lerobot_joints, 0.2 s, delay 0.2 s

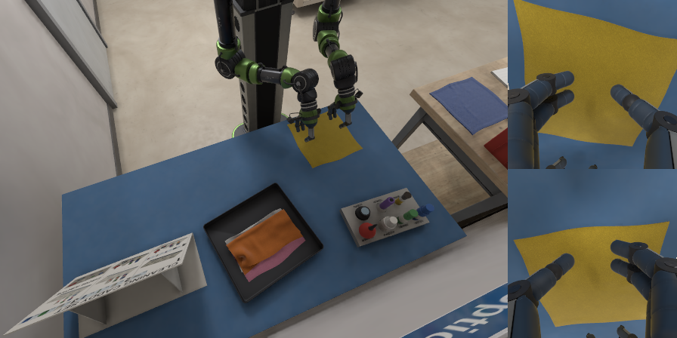R joints -31 -9 117 -22 -75 -145, 422 -62 898, -1 0 -100, -100 7 1, 40, tips 0 -29 145, 12 28 147, -12 28 147. L joints -24 -11 119 -18 -73 -152, 424 102 897, -1 0 -100, 100 6 -1, 40, tips 0 29 146, 12 -28 147, -12 -28 147. Torso joints 688. Base. Camera 902 -486 1738, -44 17 -88, 41 91 -3
{"right_j1.pos": -31.1, "right_j2.pos": -8.7, "right_j3.pos": 116.5, "right_j4.pos": -22.5, "right_j5.pos": -75.0, "right_j6.pos": -145.3, "right_grip.pos": 31, "right_thumb_x.pos": 0.0, "right_thumb_y.pos": -28.8, "right_thumb_z.pos": 145.5, "right_index_x.pos": 11.5, "right_index_y.pos": 28.2, "right_index_z.pos": 146.8, "right_middle_x.pos": -11.5, "right_middle_y.pos": 27.7, "right_middle_z.pos": 146.6, "left_j1.pos": -24.3, "left_j2.pos": -11.3, "left_j3.pos": 118.9, "left_j4.pos": -18.3, "left_j5.pos": -72.6, "left_j6.pos": -152.2, "left_grip.pos": 32, "left_thumb_x.pos": 0.0, "left_thumb_y.pos": 29.0, "left_thumb_z.pos": 145.6, "left_index_x.pos": 11.5, "left_index_y.pos": -28.1, "left_index_z.pos": 146.6, "left_middle_x.pos": -11.5, "left_middle_y.pos": -27.6, "left_middle_z.pos": 146.8, "t1.pos": 687.7, "forward.pos": 0.0, "left.pos": 0.0, "turn_left.pos": 0.0}

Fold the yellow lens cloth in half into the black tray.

{"right_j1.pos": -33.2, "right_j2.pos": -7.3, "right_j3.pos": 109.6, "right_j4.pos": -24.7, "right_j5.pos": -71.9, "right_j6.pos": -139.5, "right_grip.pos": 32, "right_thumb_x.pos": 0.0, "right_thumb_y.pos": -28.3, "right_thumb_z.pos": 145.4, "right_index_x.pos": 11.5, "right_index_y.pos": 28.2, "right_index_z.pos": 146.8, "right_middle_x.pos": -11.5, "right_middle_y.pos": 27.2, "right_middle_z.pos": 146.5, "left_j1.pos": -20.3, "left_j2.pos": -11.8, "left_j3.pos": 113.6, "left_j4.pos": -15.3, "left_j5.pos": -65.7, "left_j6.pos": -156.2, "left_grip.pos": 32, "left_thumb_x.pos": 0.0, "left_thumb_y.pos": 29.1, "left_thumb_z.pos": 145.5, "left_index_x.pos": 11.5, "left_index_y.pos": -28.3, "left_index_z.pos": 146.6, "left_middle_x.pos": -11.5, "left_middle_y.pos": -27.1, "left_middle_z.pos": 146.7, "t1.pos": 687.7, "forward.pos": 0.0, "left.pos": 0.0, "turn_left.pos": 0.0}
